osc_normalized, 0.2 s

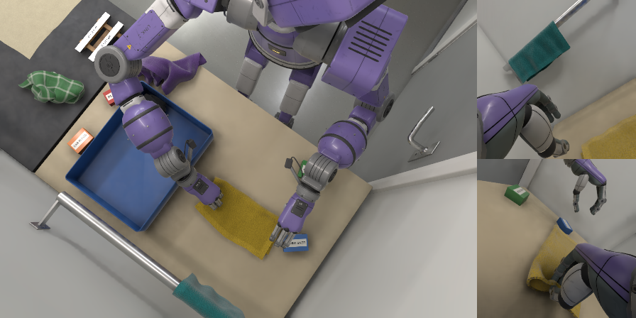R 463 -5 17, 11 8 -99, 17 98 10, 5, tips 17 41 120, 21 61 124, 4 63 124, -12 63 122. L 476 221 132, 54 -2 -84, -84 3 -54, 40, tips 15 -19 124, 21 -74 126, 4 -75 125, -12 -74 121. Base. Camera 498 108 1302, -13 -7 -99, -44 90 0

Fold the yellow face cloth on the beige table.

[0.003, 0.022, -0.003, 0.000, 0.000, 0.000, 1.00, 0.003, 0.024, -0.009, 0.000, -0.026, -0.009, 0.006, -0.015, -0.007, 0.000, -0.015, 0.000, 0.000, 0.000, 0.000, 0.000, 0.000, 0.000, 0.16, 0.000, 0.000, 0.000, 0.000, 0.000, 0.000, 0.000, 0.000, 0.000, 0.000, 0.000, 0.000, 0.000, 0.000, 0.000]
